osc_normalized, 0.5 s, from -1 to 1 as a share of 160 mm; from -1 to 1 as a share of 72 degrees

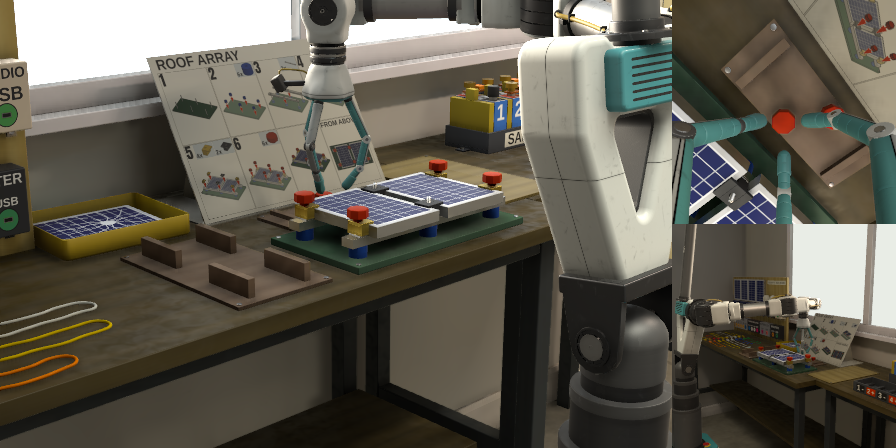R 679 -135 48, 0 0 -100, 35 -94 0, 43, tips 0 -28 200, 24 14 199, -24 14 200. Base. Camera -685 1087 525, 71 -64 -29, -67 -74 0

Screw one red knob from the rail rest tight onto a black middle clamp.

[0.000, 0.000, -0.173, 0.000, 0.000, 0.000, 0.51, 0.000, 0.000, 0.000, 0.000, 0.000, 0.000, 0.000, 0.000, 0.000, 0.000, 0.000, 0.000]
